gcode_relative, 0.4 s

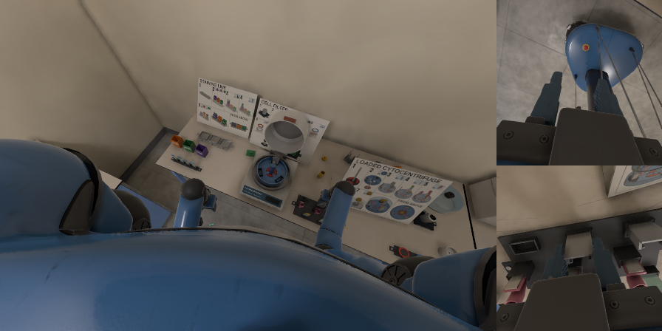R 415 -340 60, 1 0 -100, -19 -98 0, 34. L 236 223 221, 0 0 -100, 6 -100 0, 44. Base. Camera 94 13 954, 46 10 -88, 20 -98 0

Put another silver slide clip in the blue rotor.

T1 G91 G1 X3.7 Y42.0 Z37.7 A0.1 B-0.1 C12.6 S28.0
